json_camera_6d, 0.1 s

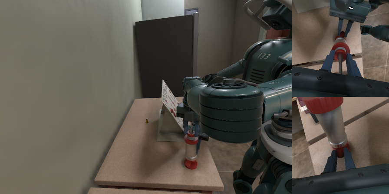R 228 261 680, -38 79 -48, -86 -10 51, 19. L 192 149 598, 10 93 37, 84 12 -52, 32. Base. Camera 555, -10 -93 -36
{"right": {"position": [0.228, 0.261, 0.680], "rotation": [-0.349, -0.608, -0.713, -0.855, -0.104, 0.508], "gripper": 0.019}, "left": {"position": [0.192, 0.149, 0.598], "rotation": [0.528, -0.359, 0.770, 0.844, 0.118, -0.523], "gripper": 0.032}, "base": [0.000, 0.000, 0.000]}

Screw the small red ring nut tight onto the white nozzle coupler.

{"right": {"position": [0.228, 0.261, 0.680], "rotation": [-0.350, -0.609, -0.712, -0.854, -0.104, 0.509], "gripper": 0.000}, "left": {"position": [0.192, 0.148, 0.598], "rotation": [0.672, -0.333, 0.661, 0.734, 0.181, -0.655], "gripper": 0.026}, "base": [0.000, 0.000, 0.000]}
